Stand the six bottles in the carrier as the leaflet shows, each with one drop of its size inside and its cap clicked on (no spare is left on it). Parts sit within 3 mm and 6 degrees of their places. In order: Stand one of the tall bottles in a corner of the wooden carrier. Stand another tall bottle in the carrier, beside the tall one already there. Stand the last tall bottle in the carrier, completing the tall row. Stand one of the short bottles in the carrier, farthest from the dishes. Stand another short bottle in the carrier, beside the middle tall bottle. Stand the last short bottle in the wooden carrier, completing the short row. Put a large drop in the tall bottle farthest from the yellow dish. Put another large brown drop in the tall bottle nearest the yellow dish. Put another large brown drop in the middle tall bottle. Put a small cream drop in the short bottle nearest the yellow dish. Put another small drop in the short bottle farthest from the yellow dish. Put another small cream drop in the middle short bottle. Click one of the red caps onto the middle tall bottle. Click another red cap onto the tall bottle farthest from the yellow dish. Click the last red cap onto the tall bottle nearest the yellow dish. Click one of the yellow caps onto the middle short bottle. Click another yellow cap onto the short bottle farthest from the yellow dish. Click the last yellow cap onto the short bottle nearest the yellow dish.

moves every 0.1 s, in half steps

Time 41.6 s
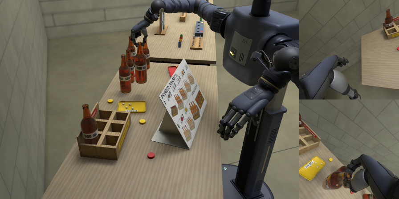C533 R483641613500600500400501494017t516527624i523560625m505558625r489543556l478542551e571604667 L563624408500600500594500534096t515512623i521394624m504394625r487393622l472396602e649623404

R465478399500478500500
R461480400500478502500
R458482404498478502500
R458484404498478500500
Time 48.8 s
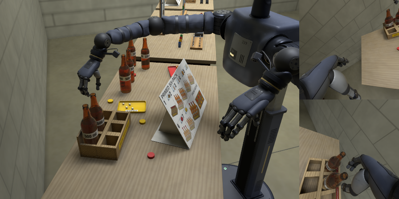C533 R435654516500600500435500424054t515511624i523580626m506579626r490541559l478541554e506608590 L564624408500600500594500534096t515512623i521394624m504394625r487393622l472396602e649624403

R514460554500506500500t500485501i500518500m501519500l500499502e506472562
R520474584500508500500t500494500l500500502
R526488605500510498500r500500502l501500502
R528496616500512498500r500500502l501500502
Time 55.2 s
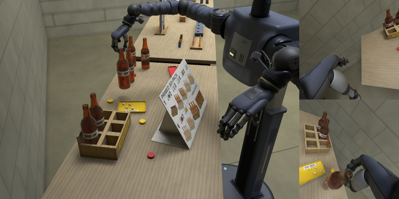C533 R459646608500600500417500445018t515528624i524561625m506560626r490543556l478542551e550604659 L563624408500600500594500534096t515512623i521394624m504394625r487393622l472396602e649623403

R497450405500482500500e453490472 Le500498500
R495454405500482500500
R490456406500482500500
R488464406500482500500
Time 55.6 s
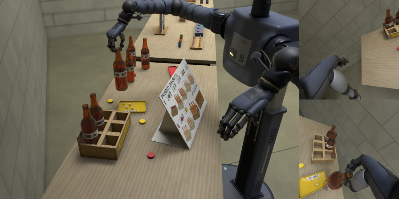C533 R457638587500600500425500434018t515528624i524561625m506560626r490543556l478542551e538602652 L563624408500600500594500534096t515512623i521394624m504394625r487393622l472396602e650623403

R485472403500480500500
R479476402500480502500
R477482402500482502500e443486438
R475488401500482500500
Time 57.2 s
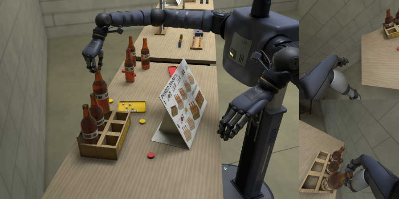C533 R438641537500600500452500412017t514528624i524561625m506560626r490543556l478542551e509603609 L563624408500600500594500534096t515512623i521394624m504394625r487393622l472396602e649623403

hold
R504492499
hold
hold
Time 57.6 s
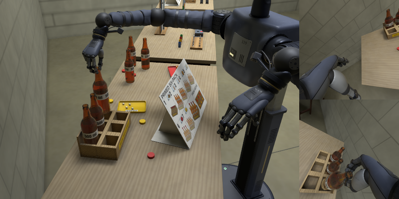C533 R439641537500600500452500412017t514528624i524561625m506560626r490543556l478542551e509603609 L563624408500600500594500534096t515512623i521394624m504394625r487393622l472396602e649623403

hold
Rt502520493
hold
hold
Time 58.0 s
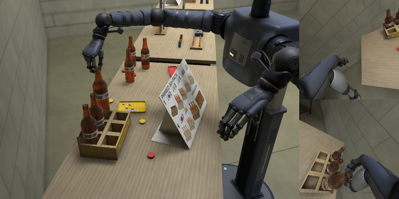C533 R439641537500600500452500412017t514528624i524561625m506560626r490543556l478542551e509603609 L563624408500600500594500534096t515512623i521394624m504394625r487393622l472396602e650623403

R502496500
R502500500
R502504500
R500506500
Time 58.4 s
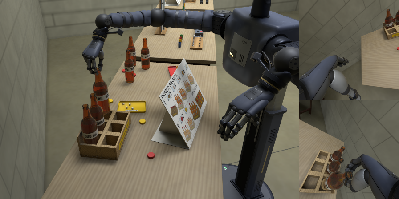C533 R439642537500600500452500412017t514528624i524561625m506560626r490543556l478542551e509603609 L563624408500600500594500534096t515512623i521394624m504394625r487393622l472396602e650623403

R500508500
R500508500
R502508500e502500502
R502510500
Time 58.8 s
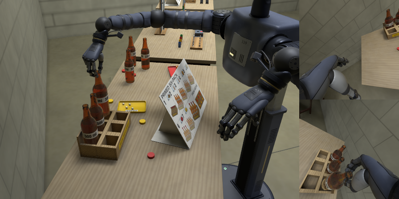C533 R438646537500600500452500412017t514528624i524561625m506560626r490543556l478542551e509605609 L563624408500600500594500534096t515512623i521394624m504394625r487393622l472396602e649623403

R502510500
R502510500
R502506500
R504504501
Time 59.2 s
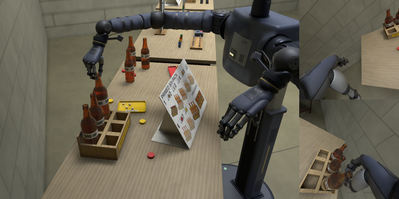C533 R438649537500600500453500412017t514528624i524561625m506560626r490543556l478542551e509606609 L563624408500600500594500534096t515512623i521394624m504394625r487393622l472396602e650623403

hold
hold
hold
R502504498
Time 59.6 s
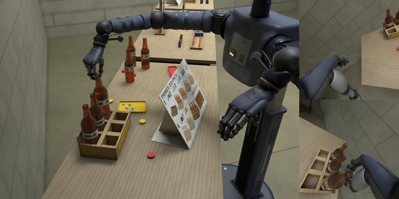C533 R438650537500600500452500412017t514528624i524561625m506560626r490543556l478542551e509607609 L563624408500600500594500534096t515512623i521394624m504394625r487393622l472396602e649623403

R502518498t503520493m500489494
R502534500
R502540500
R502536500
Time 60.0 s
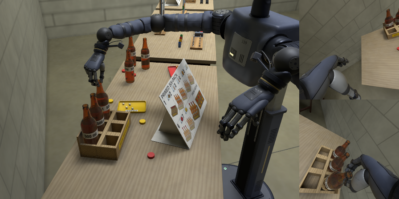C533 R438659537500600500452500412018t516528624i524561625m506560625r490543556l478542551e509610609 L563624408500600500594500534096t515512623i521394624m504394625r487393622l472396602e650623403

R502526500e498506498
R502514500
R502502500
hold
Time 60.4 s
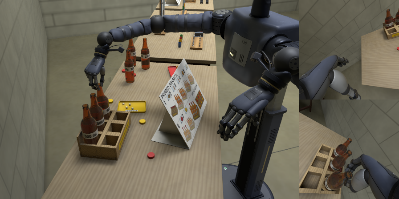C533 R438663537500600500453500412018t516528624i524561625m506560625r490543556l478542551e509612609 L563624408500600500594500534096t515512623i521394624m504394625r487393622l472396602e649623403

hold
hold
R502496500
hold
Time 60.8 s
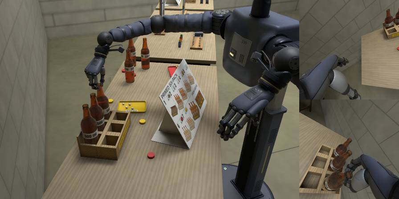C533 R438663537500600500452500412018t516528624i524561625m506560625r490543556l478542551e509612609 L563624408500600500594500534096t515512623i521394624m504394625r487393622l472396602e649623403

R502500500t500511498i499494499m500495498
R502498500t500501500i500501500m500500501
Rt500499500i500502500m500502500
Rt500498499i500503499m500503499
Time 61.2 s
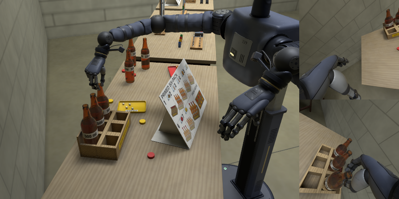C533 R438662537500600500452500412021t516526624i524562625m506561626r490543556l478542551e509612609 L564624408500600500594500534096t515512623i521394624m504394625r487393622l472396602e649623403

R500496500t500497499i500504500m500504499
R500490500t500494500i500508500m500510500r500499502l500500501
R500478502t500485500i500516500m500517500r500497503l500499504
R500464508t500479500i500522500m500523500r500498506l500499503
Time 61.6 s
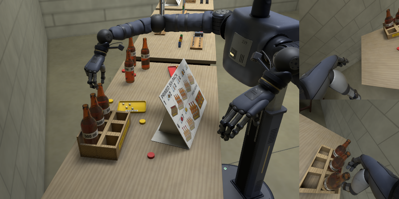C533 R438659538500600500452500412047t515514624i524576625m506576625r490540559l478541554e509611609 L564624408500600500594500534096t515512623i521394624m504394625r487393622l472396602e650623403

R500456522500506500500t500481500i500521500m500521500r500499504l501498505
R501456545500510500500t500490500i500513500
R506468571500514500500r500500502l500500502
R514484593500518500500r500500502l500500502
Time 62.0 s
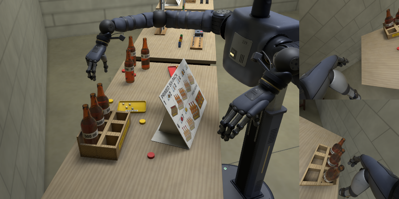C533 R439651549499600500445500417078t515500624i524593625m506593625r490540563l478540558e512607617 L564624408500600500594500534096t515512623i521394624m504394625r487393622l472396602e650623403

R521496608500522498500r500500502e542492586
R524504613500522498500r500500502e552490588
R526506611500522500500r500500502
R528508612500522500500
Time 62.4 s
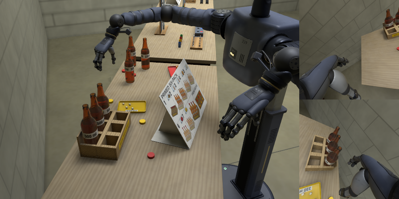C533 R445651575500600500431499427079t515500624i524593625m506593625r490540566l478539559e523606637 L564624408500600500594500534096t515512623i521394624m504394625r487393622l472396602e649623403

R528506612500522500500
R528506612500522498500
R528508612500522498500
R528506612500522498500
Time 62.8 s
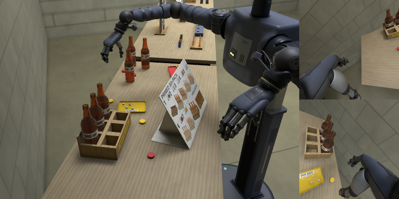C533 R451653600500600500420500440079t515500624i524593625m506593625r490540566l478539559e538606651 L564624408500600500594500534096t515512623i521394624m504394625r487393622l472396602e650623403

R528506612500522500500
R528506612500522500500
R528506612500522498500
R526508613500522498500
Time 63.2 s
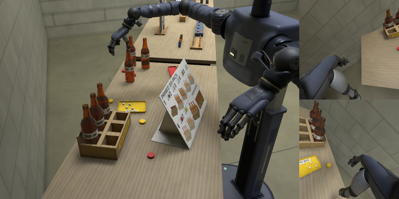C533 R457654625500600500411500455079t515500624i524593625m506593625r490540566l478539559e552604660 L564624408500600500594500534096t515512623i521394624m504394625r487393622l472396602e649623403

R526506613500522500500
R528506612502522500500
R528506606502520500500
R524506595500518500500e536500511 Le500498500
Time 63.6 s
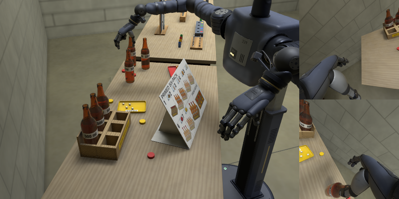C533 R464656649500600500405500470079t515500624i524593625m506593625r490540566l478539559e564602665 L564624408500600500594500534096t515512623i521394624m504394625r487393622l472396602e649623403

R518504573500514500500
R511502547500510500500
R505504526500506498500
hold
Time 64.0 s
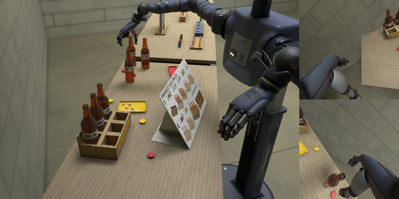C533 R466657658500600500403500477079t515500624i524593625m506593625r490540566l478539559e568602666 L564624408500600500594500534096t515512623i521394624m504394625r487393622l472396602e650623403

hold
R500498498
hold
hold
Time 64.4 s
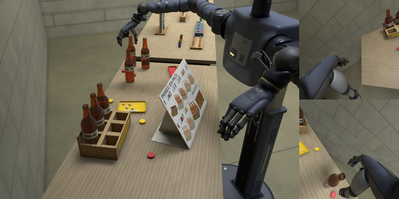C533 R466656658500600500403500477079t515500624i524593625m506593625r490540566l478539559e567602666 L564624408500600500594500534096t515512623i521394624m504394625r487393622l472396602e650623403

R500500500
R498502500
hold
hold
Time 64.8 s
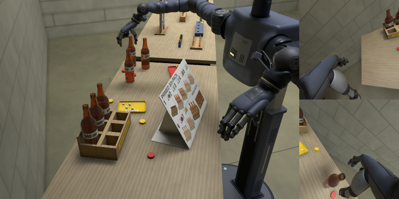C533 R465657658500600500403500477079t515500624i524593625m506593625r490540566l478539559e567602666 L564624408500600500594500534096t515512623i521394624m504394625r487393622l472396602e650623403

hold
R500518500t500510500i500491500m500491500
R498538500t500514500i500487500m500488500
R498550502t500513500i500488500m500488500
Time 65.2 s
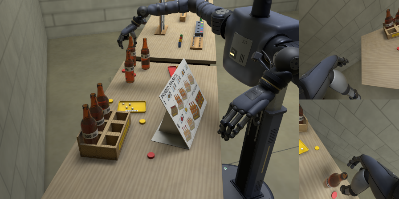C533 R465662658500600500403500477058t515511624i524583625m506583625r490540566l478539559e567602666 L564624408500600500594500534096t515512623i521394624m504394625r487393622l472396602e650623403

R498552502t500512500i500488500m500488500
R498538500t500510500i500488500m500488500
R500520500t500509500i500488500m500488500
R502506500t500509500i500488500m500488500
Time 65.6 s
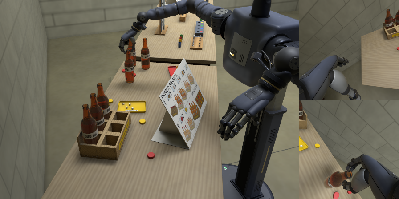C533 R465669658500600500403500477030t515523624i524568625m506568625r490540566l478539559e565603665 L563624408500600500594500534096t515512623i521394624m504394625r487393622l472396602e650623403

Rt500509500i500489500m500488500
R500500500t500510500i500495500m500495500
Rt500502500i499499500
Rt501507498i499495498m500496498r500500499l501500499
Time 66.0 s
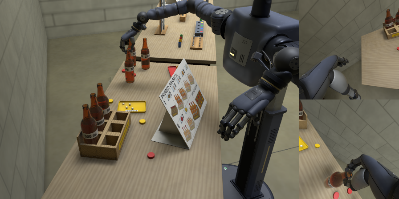C533 R465669658500600500403500477020t515528625i524563626m507563626r490540566l478539559e565603665 L564624408500600500594500534096t515512623i521394624m504394625r487393622l472396602e650623403

Rt501515495i498490497m499491496r500500497l501500497
Rt502521493i498488496m499489495
Rt502520493r500500497l501500497
Rt503522493i498486496m500488495r500500497
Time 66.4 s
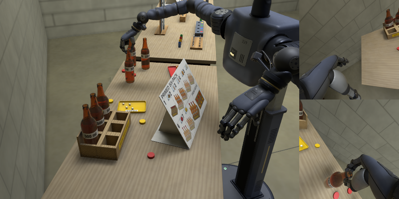C533 R465669658500600500403500476017t515529624i524562626m506561625r490540562l479539556e565603665 L564624408500600500594500534096t515512623i521394624m504394625r487393622l472396602e650623403

R502494500t503521493r500500497l500500498
R502488498i498486495r500500497l500500498
R499478494
R500466488t502522492r500501498l500501498
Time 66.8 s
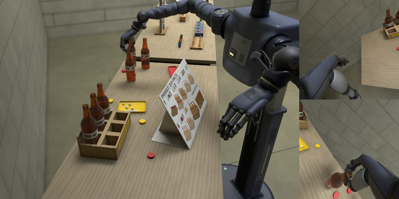C533 R465667658501600500403501476017t515529624i524561626m507560625r491540559l479539553e565602665 L563624408500600500594500534096t515512623i521394624m504394625r487393622l472396602e650623403

R501456474
R504450458
R506448442500498500500t503523492r499501498l500501499
R506452428500496500500
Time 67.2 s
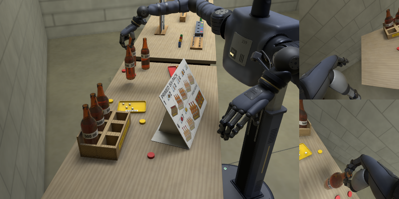C533 R466659649500600500403500476017t515528624i524561626m507560625r490541557l479541552e567602666 L563624408500600500594500534096t515512623i521394624m504394625r487393622l472396602e650623403

R508458412500496500500
R508464402500496500500r500502499l500501499
R509466396500496500500
R509466394500496500500
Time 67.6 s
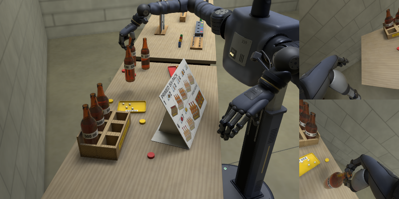C533 R467650625500600500404500473017t515528624i524561626m507560625r490543556l478542551e564602665 L563624408500600500594500534096t515512623i521394624m504394625r487393622l472396602e650623403

R509466396500496500500
R508464398500496500500
R509464396498496500500
R511466396498496500500
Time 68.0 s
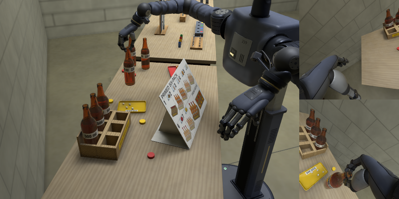C533 R469643602500600500405500470017t515528624i524561626m507560625r490543556l478542551e555603662 L563624408500600500594500534096t515512623i521394624m504394625r487393622l472396602e650623403

R509466396500496500500
R509466396500496500500e434498464 Le500500500
R507470395500496500500e433494458
R503474394500496500500e431494449
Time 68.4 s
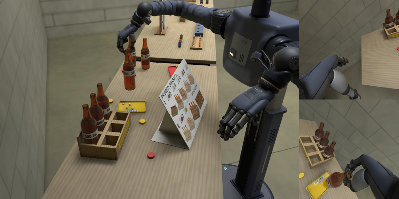C533 R470637579500600500406500467017t515528624i524561626m507560625r490543556l478542551e541603654 L563624408500600500594500534096t515512623i521394624m504394625r487393622l472396602e650623403

R501482394500496498500e428496443
R497486395500496500500e430494435
R493492394t504523492
R491498394500496500500
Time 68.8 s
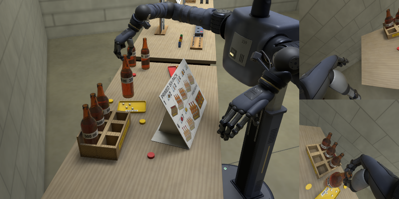C533 R469635555500600500406500465017t516528624i524561626m507560625r490543556l478542551e525602639 L563624408500600500594500534096t515512623i521394624m504394625r487393622l472396602e650623403

R489502394500496500500
R487504393500496502500
R487504393500496502500e454496413
R487504393498496500500e459496408
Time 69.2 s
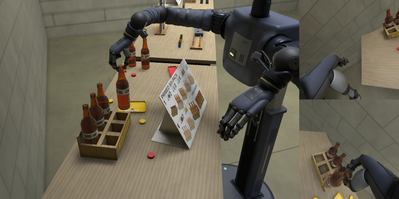C533 R465637532500600500408500462017t516528624i524561626m507560625r490543556l478542551e513602620 L563624408500600500594500534096t515512623i521394624m504394625r487393622l472396602e650623403

R484502395498496500500e466498405
R484506395500496502500e472502405
R480508398500496502500e479498400
R477512402e487500403
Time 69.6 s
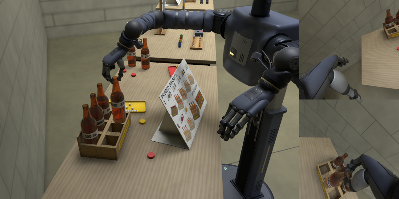C533 R461640508501600500409501459017t516528624i524561626m507560625r490543556l478542551e506602598 L563624408500600500594500534096t515512623i521394624m504394625r487393622l472396602e650623404

R475514411500498502500e493506411
R475516423500496502500e498508420
R475514442e501504435
R478512457498498502500e504504452
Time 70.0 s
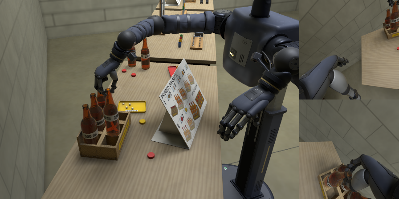C533 R455644492501600501410501457017t516528624i524561626m507560625r490543556l478542551e506604580 L563624408500600500594500534096t515512623i521394624m504394625r487393622l472396602e650623403

R485506473
R491502486
hold
hold
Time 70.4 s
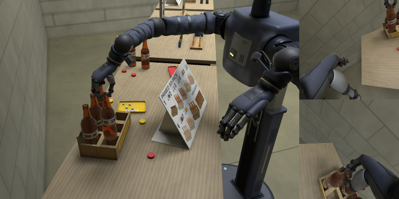C533 R453645489500600500410500457017t516528624i524561626m507560625r490543556l478542551e506604574 L563624408500600500594500534096t515512623i521394624m504394625r487393622l472396602e650623403

hold
hold
hold
hold
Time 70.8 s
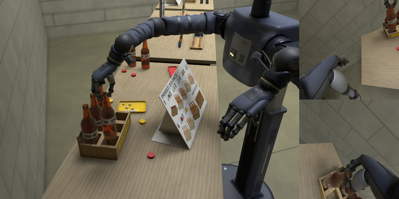C533 R453645489500600500410500457017t516528624i524561626m507560625r490543556l478542551e506604575 L563624408500600500594500534096t515512623i521394624m504394625r487393622l472396602e650623403

hold
R502494500
hold
Rt501523493m499490496
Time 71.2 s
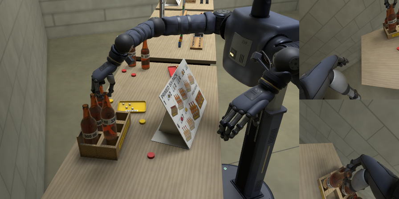C533 R453645489500600500410500457017t516528624i524561626m507560625r490543556l478542551e506604575 L563624408500600500594500534096t515512623i521394624m504394625r487393622l472396602e650623403

hold
hold
hold
hold
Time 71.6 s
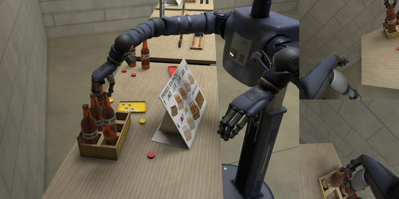C533 R453645489500600500410500457017t516528624i524561626m507560626r490543556l478542551e506604575 L563624408500600500594500534096t515512623i521394624m504394625r487393622l472396602e650623403

hold
R502498502
R500502502
R498506502
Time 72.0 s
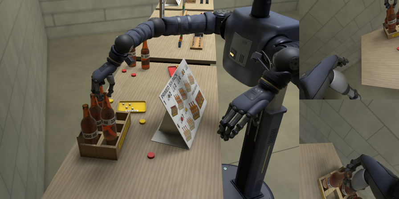C533 R453646489500600500410500457017t516528625i524561626m507560626r490543556l478542551e506605575 L563624408500600500594500534096t515512623i521394624m504394625r487393622l472396602e650623403

R500508502
R500510502
R500510502
R500510502
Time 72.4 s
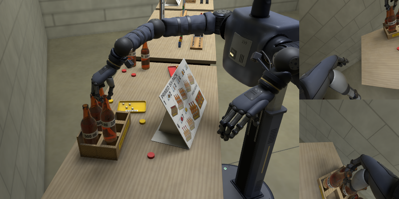C533 R453649489500600500410500457017t516528625i524561626m507560626r490543556l478542551e506606575 L563624408500600500594500534096t515512623i521394624m504394625r487393622l472396602e650623403

R500510502
R502510502
R502510500
R502508500
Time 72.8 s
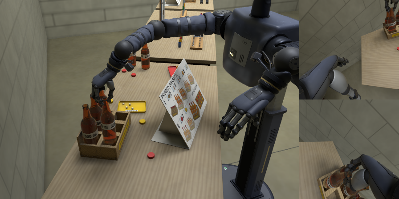C533 R452653489500600500410500457017t516528625i524561626m507560626r490543556l478542551e506608575 L563624408500600500594500534096t515512623i521394624m504394625r487393622l472396602e650623403

R502504500
R502500500
hold
hold
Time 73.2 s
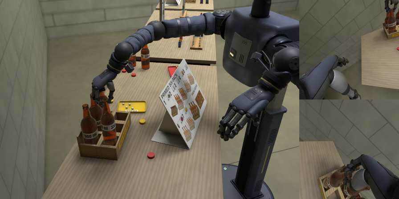C533 R452653489500600500410500457017t516528625i524561626m507560626r490543556l478542551e506609575 L563624408500600500594500534096t515512623i521394624m504394625r487393622l472396602e650623403

hold
R502506500
R502520500
R502536502
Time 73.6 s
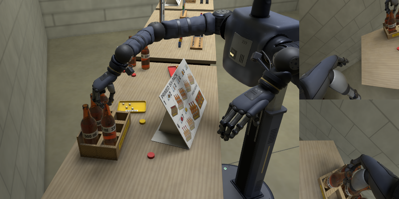C533 R452657489500600500410500457017t516528625i524561626m507560626r490543556l478542551e507610575 L563624408500600500594500534096t515512623i521394624m504394625r487393622l472396602e650623403

R502544502
R502542502
R500530500e501508496
R502516500
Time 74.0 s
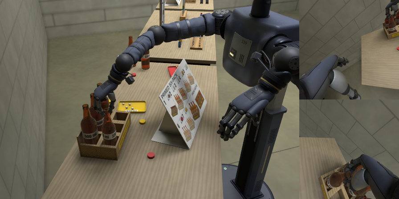C533 R452666489500600500410500457017t516528625i524561626m507560626r490543556l478542551e507615575 L563624408500600500594500534096t515512623i521394624m504394625r487393622l472396602e650623403

R502504500
hold
R502498500
hold
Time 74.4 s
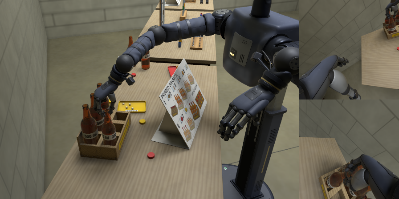C533 R452667489500600500410500457017t516528625i524561626m507560626r490543556l478542551e507615575 L563624408500600500594500534096t515512623i521394624m504394625r487393622l472396602e650623403

hold
R502500502t502518495i498490497m499492497
Rt501506499i499497499m500497499
Rt500499500i500501500m500501500
